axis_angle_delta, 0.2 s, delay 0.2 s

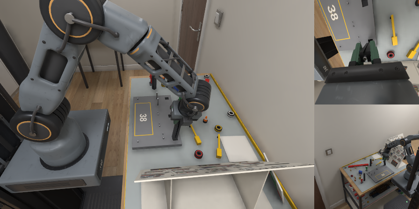R 474 75 147, -12 39 -91, 99 -1 -13, 20. Base. Camera 347 -345 609, 7 74 -67, 100 -9 1

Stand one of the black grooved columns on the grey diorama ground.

position: 0.6 0.6 -0.5; rotation: 0.31 -0.77 -0.56 0.3; gripper: 0.0
base: 0.0 0.0 0.0
